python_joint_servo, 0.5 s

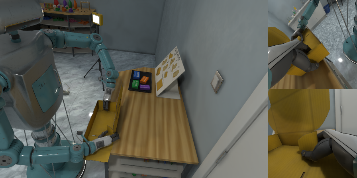R joints 6 16 -17 87 92 -25 -27, 483 -82 8, 23 83 -51, 94 -4 34, 42, tips 32 22 122, 20 79 125, 5 78 125. L joints 81 43 -108 96 110 -36 -56, 417 127 27, 0 -1 -100, 1 100 -1, 32, tips 16 -28 123, 21 -73 126, 4 -77 125. Torso joints 366. Base. Camera 582 -654 818, 1 79 -62, 99 7 9
right.servo_j([0.097, 0.273, -0.302, 1.512, 1.608, -0.431, -0.480])
right.gripper.move(0.042)
right.move_thumb(0.032, 0.022, 0.122)
right.move_index(0.020, 0.079, 0.125)
right.move_middle(0.005, 0.078, 0.125)
left.servo_j([1.406, 0.758, -1.881, 1.673, 1.922, -0.634, -0.983])
left.gripper.move(0.032)
left.move_thumb(0.016, -0.028, 0.123)
left.move_index(0.021, -0.073, 0.126)
left.move_middle(0.004, -0.077, 0.125)
torso.move(0.366)
base.move(0.000, 0.000, 0.000)

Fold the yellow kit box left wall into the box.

right.servo_j([0.097, 0.269, -0.298, 1.510, 1.610, -0.434, -0.485])
right.gripper.move(0.048)
right.move_thumb(0.015, 0.014, 0.124)
right.move_index(0.021, 0.077, 0.125)
right.move_middle(0.004, 0.078, 0.125)
left.servo_j([1.406, 0.757, -1.882, 1.672, 1.921, -0.636, -0.981])
left.gripper.move(0.008)
left.move_thumb(0.016, -0.039, 0.122)
left.move_index(0.021, -0.060, 0.124)
left.move_middle(0.005, -0.070, 0.125)
